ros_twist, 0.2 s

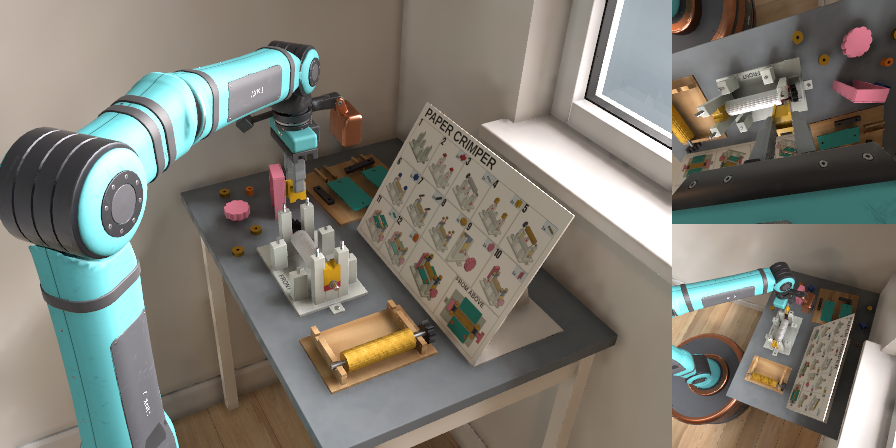R 561 248 177, -1 -1 -100, 30 95 -1, 23. Camera -136 -617 903, 54 59 -60, 73 -68 0

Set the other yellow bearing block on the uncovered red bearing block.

twist: {linear: {x: -0.002, y: 0.000, z: -0.039}, angular: {x: 0.00, y: 0.00, z: 0.00}}
gripper: {position: 0.000}
